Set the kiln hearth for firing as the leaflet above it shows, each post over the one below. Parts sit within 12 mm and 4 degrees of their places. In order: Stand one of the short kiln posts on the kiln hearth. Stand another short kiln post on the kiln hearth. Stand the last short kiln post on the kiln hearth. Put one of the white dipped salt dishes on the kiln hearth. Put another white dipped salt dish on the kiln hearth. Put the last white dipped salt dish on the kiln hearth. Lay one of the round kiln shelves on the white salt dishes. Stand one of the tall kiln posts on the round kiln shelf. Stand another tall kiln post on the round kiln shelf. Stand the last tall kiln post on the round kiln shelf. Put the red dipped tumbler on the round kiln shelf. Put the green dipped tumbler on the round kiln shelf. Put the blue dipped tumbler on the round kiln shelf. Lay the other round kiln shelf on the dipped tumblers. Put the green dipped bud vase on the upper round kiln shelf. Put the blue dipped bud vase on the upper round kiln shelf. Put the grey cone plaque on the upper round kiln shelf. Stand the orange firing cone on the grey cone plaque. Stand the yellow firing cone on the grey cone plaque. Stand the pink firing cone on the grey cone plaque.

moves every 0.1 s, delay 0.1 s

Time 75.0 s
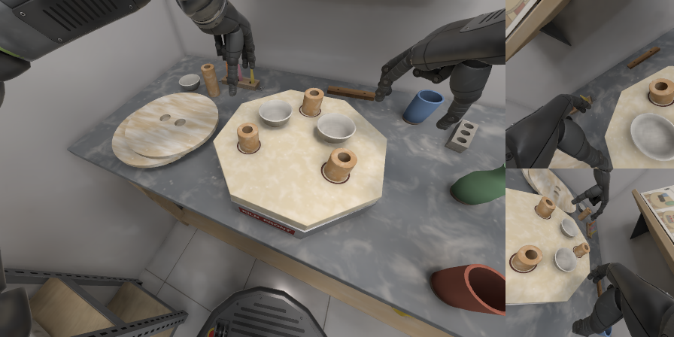C556 R558545310521597515442500581081t515498624i524595626m507595626r490540566l479539560e621514234 L485548347500600500474500404093t515507624i524399626m506399626r490460566l478461559e407514291

L461502543501491500500e498505501
L461504544500492500500e501507503
L462507543500492500500e503508504
L461509542501492501500
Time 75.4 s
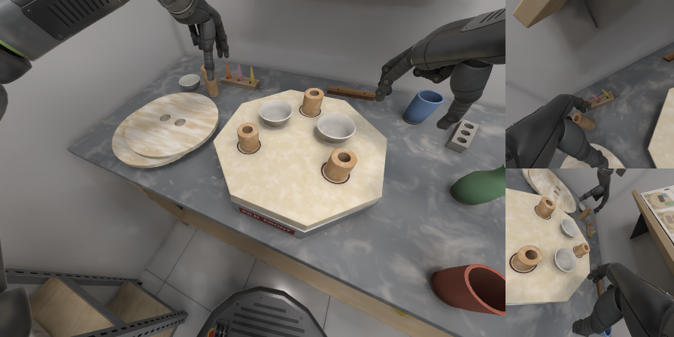C556 R558545310521597515442500581081t515498624i524595626m507595626r490540566l479539560e621514234 L469549365501600500485500401093t515507624i524399626m506399626r490460566l478461559e405517291

L461510540501492501500
L460513538501492500500
L461517537501492500500
L461521534501492500500
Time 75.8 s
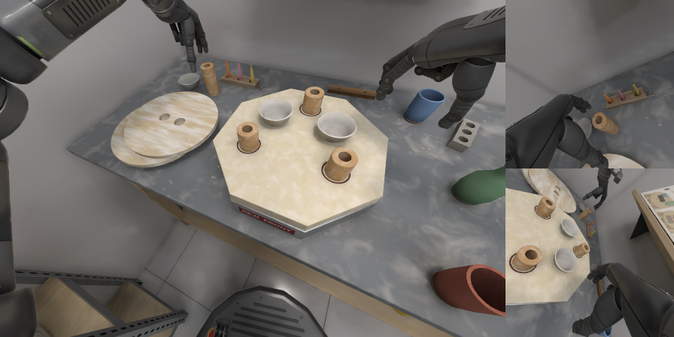C556 R558544309521597515442500581081t515498624i524595626m507595626r490540566l479539560e621514234 L453553381500600500496500400093t515507624i524399626m506399626r490460566l478461559e407520293

L464524531501493500500
L471525524500493500500
L481524515500494501500
L491518507501496501500e507507504
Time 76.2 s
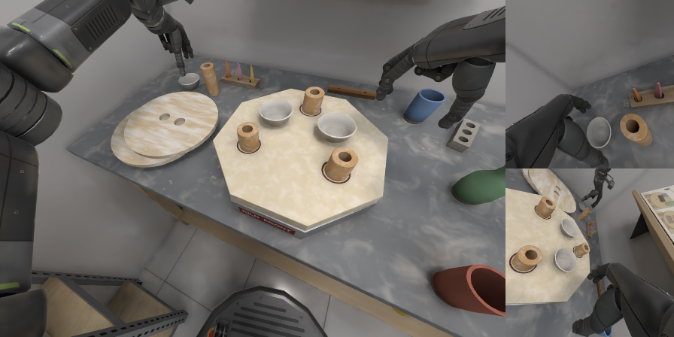C556 R558544309521597515442500581081t515498624i524595626m507595626r490540566l479539560e621514234 L439563394501600499506499400093t515507624i524399626m506399626r490460566l478461559e412526296

hold
L499500499
hold
hold
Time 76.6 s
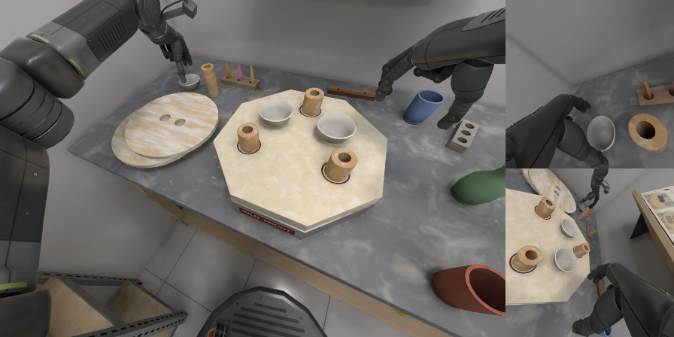C556 R558545309521597515442500581081t515498624i524595626m507595626r490540566l479539560e621514234 L436568396500600500509500400093t515507624i524399626m506399626r490460566l478461559e413528297

L501508499t500498500i500502500m500502500
L501516498500499499500t500496500i500504500m500504500
L501522498t500496500i500504500m500504500
L500521499t500496500i500504500m500505500
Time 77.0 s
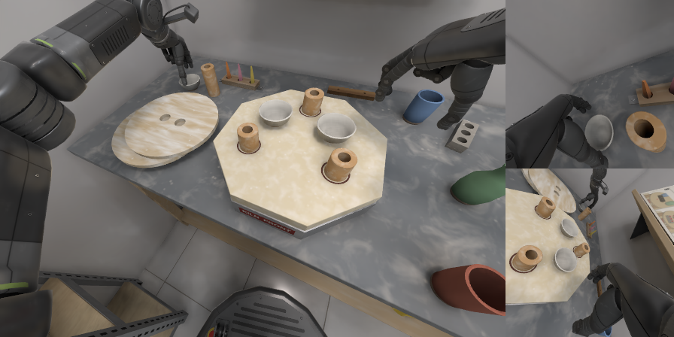C556 R558545309521597515442500581081t515498624i524595626m507595626r490540566l479539560e621514234 L436572396500600500510500400089t515505625i524402626m506401626r490460566l478461559e412530297

L500513499t500496500i500503500m500505500
Lt500496500i500503500m500505500
Lt500496500i500503500m500505500
Lt500496500i500503500m500505500
